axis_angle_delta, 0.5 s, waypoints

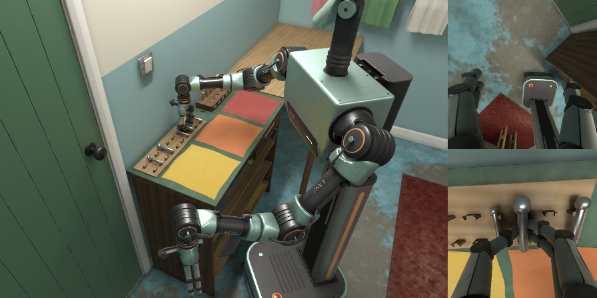R 435 -548 835, 0 0 -100, -65 -76 0, 9, tips 0 -12 144, 12 14 146, -12 14 146. L 545 237 894, 0 0 -100, 0 -100 0, 126, tips 0 75 145, 12 -74 147, -12 -74 147. Base. Camera 581 764 1828, -19 -73 -66, -97 24 1

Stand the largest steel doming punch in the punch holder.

right position: 1.6 1.6 3.4; rotation: 0.24 -0.92 0.31 8.8; gripper: 0.0; thumb: 0.0 2.6 -1.4; index: 0.0 -2.2 -1.0; middle: 0.0 -2.2 -1.0
left position: 0.0 0.0 0.0; rotation: -0.74 -0.67 0.01 0.1
base: 0.0 0.0 0.0
